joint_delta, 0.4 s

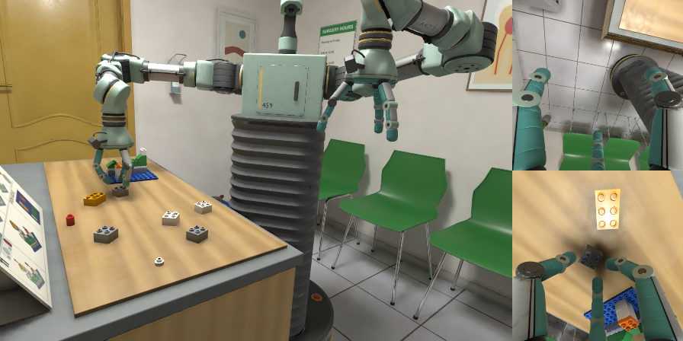R joints 98 72 -114 112 -120 88 -51, 407 -407 54, 0 0 -100, -41 -91 0, 43, tips 0 -44 146, 19 11 147, -19 11 147. L joints 104 44 -88 103 -120 124 -73, 481 227 250, 0 0 -100, 0 -100 0, 142, tips 0 82 147, 71 -41 147, -71 -41 147. Torso joints 339. Base. Camera 1124 149 298, -95 -20 -23, -22 97 6

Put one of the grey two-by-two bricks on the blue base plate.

R463492499485496461518482t500510501i491495500m509495500 L500500500501500500500500 B500500500
